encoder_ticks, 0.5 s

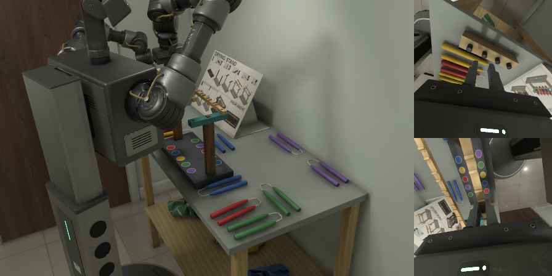R joints 135 2 -90 120 -65 39 143, 322 7 350, 1 0 -100, -96 29 -1, 13. L joints 105 54 -125 92 -56 22 37, 520 396 88, -1 -30 -95, 100 -4 0, 23. Torso joints 721. Base. Camera -570 -1146 904, 59 65 -48, 72 -69 -4
3588,2070,1024,3409,1303,2489,3678,13,3240,2663,622,3098,1414,2294,2474,23,721,0,0,2048

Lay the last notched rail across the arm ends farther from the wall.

3557,2056,1026,3424,1302,2452,3700,0,3241,2663,623,3098,1413,2295,2474,23,720,0,0,2048
